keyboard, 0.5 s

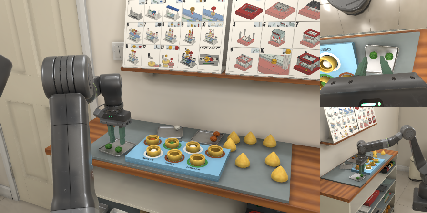R -182 499 976, 0 100 0, -91 0 41, 34. Base. Camera 1385, -1 35 94, 100 4 0

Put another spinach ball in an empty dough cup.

> d1 f23 x3
